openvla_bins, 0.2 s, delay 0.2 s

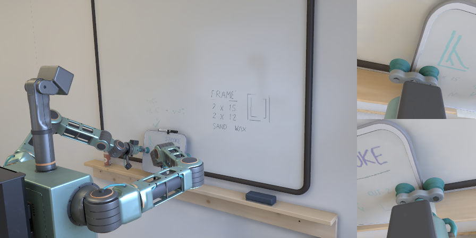R 25 176 1780, 56 6 82, 82 8 -57, 0. L -176 159 1949, 63 8 77, 77 8 -64, 0. Camera 1592, -4 -98 -17

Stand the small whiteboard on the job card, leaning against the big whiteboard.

148 133 117 128 128 128 0 148 134 116 128 128 128 0
